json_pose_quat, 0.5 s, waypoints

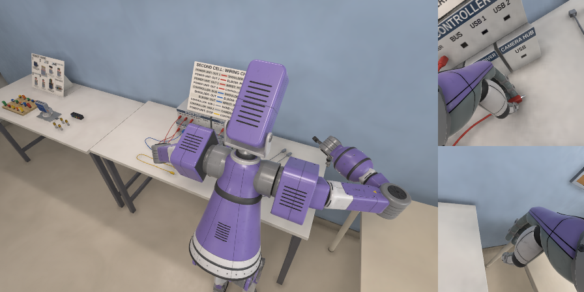R 467 -307 192, 7 6 -100, 78 -62 2, 25, tips 15 27 124, 24 67 125, 7 66 125, -10 41 66. L 461 233 14, 2 -11 -99, -100 -2 -2, 8, tips 15 -35 123, 23 -58 125, 6 -58 124, -10 -40 63. Base. Camera -499 -192 1113, 64 33 -69, 43 -90 -3
{"right": {"position": [0.467, -0.307, 0.192], "rotation": [0.011, -0.899, -0.435, -0.046], "gripper": 0.025, "thumb": [0.015, 0.027, 0.124], "index": [0.024, 0.067, 0.125], "middle": [0.007, 0.066, 0.125], "ring": [-0.010, 0.041, 0.066]}, "left": {"position": [0.461, 0.233, 0.014], "rotation": [0.032, 0.712, -0.699, 0.046], "gripper": 0.008, "thumb": [0.015, -0.035, 0.123], "index": [0.023, -0.058, 0.125], "middle": [0.006, -0.058, 0.124], "ring": [-0.010, -0.040, 0.063]}, "base": [0.000, 0.000, 0.000]}

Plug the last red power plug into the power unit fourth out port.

{"right": {"gripper": 0.026, "thumb": [0.015, 0.026, 0.124], "index": [0.024, 0.066, 0.125]}, "left": {"rotation": [0.033, 0.713, -0.699, 0.046], "gripper": 0.000, "thumb": [0.017, -0.053, 0.116], "index": [0.021, -0.047, 0.121], "middle": [0.005, -0.049, 0.120], "ring": [-0.010, -0.040, 0.058]}}
